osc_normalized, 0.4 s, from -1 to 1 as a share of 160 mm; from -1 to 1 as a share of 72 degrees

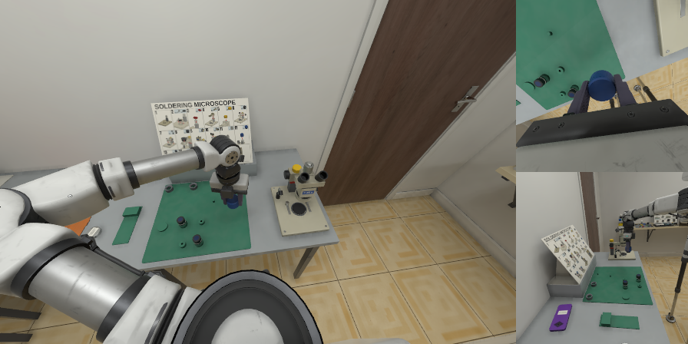R 606 31 176, 0 1 -100, -22 -98 -1, 43. Base. Camera 250 -10 678, 69 -9 -72, -13 -99 0

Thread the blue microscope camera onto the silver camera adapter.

[0.108, -0.564, 0.344, 0.004, 0.000, 0.372, 0.41, 0.000, 0.000, 0.000]
